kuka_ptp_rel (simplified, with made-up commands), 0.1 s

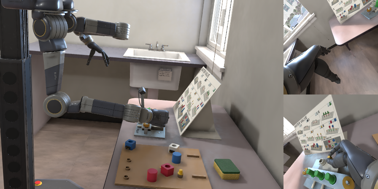R joints 35 12 -29 73 76 -46 -6, 563 -111 82, 19 90 -39, 98 -21 0, 0, tips 15 37 124, 16 59 125, 7 45 63, -10 42 56, -22 42 51. L joints 17 83 99 123 -54 -114 -136, 244 438 205, 0 0 -100, -100 0 0, 96, tips 15 12 123, 21 -106 124, 4 -106 125, -13 -107 122, -28 -104 102. Torso joints 576. Base. Camera 305 -1387 556, 12 95 -28, 99 -10 8

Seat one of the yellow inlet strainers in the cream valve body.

R: PTP_REL {A1 0.16, A2 -0.10, A3 0.11, A4 -0.09, A5 0.14, A6 -0.19, A7 -0.35}
